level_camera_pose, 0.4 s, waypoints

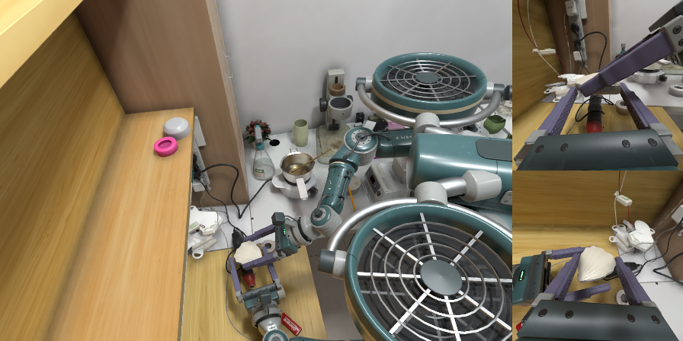R -108 726 431, -85 52 2, 2 1 100, 67. L -112 752 432, -28 0 96, 96 0 28, 80. Camera 852, -9 70 71, 99 12 0
R473681358415552502502501600067 L472688358472500596596500528080

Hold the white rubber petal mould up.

R473684358415552502502500600065 L472688358472500596596500528050
